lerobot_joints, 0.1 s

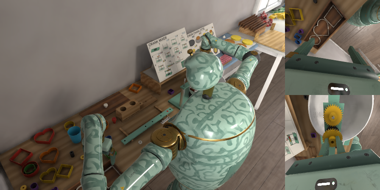R joints 126 82 -116 94 -123 115 48, 407 -518 1092, 0 1 -100, -97 -26 0, 22. L joints 91 103 -69 137 -122 126 -70, 256 415 1118, 0 1 -100, -86 -50 0, 110. Torso joints 372. Base. Camera -276 655 1943, 56 -51 -65, -67 -74 0
{"right_j1.pos": 126.3, "right_j2.pos": 82.3, "right_j3.pos": -115.9, "right_j4.pos": 94.1, "right_j5.pos": -123.4, "right_j6.pos": 115.5, "right_j7.pos": 47.7, "right_grip.pos": 20, "left_j1.pos": 91.1, "left_j2.pos": 103.3, "left_j3.pos": -69.1, "left_j4.pos": 136.8, "left_j5.pos": -121.8, "left_j6.pos": 126.3, "left_j7.pos": -69.7, "left_grip.pos": 100, "t1.pos": 372.3, "forward.pos": 0.0, "left.pos": 0.0, "turn_left.pos": 0.0}

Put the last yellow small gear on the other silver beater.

{"right_j1.pos": 125.9, "right_j2.pos": 82.4, "right_j3.pos": -115.9, "right_j4.pos": 94.3, "right_j5.pos": -123.3, "right_j6.pos": 114.9, "right_j7.pos": 48.0, "right_grip.pos": 0, "left_j1.pos": 91.2, "left_j2.pos": 103.4, "left_j3.pos": -69.1, "left_j4.pos": 136.8, "left_j5.pos": -121.8, "left_j6.pos": 126.3, "left_j7.pos": -69.7, "left_grip.pos": 100, "t1.pos": 372.2, "forward.pos": 0.0, "left.pos": -0.3, "turn_left.pos": 0.0}
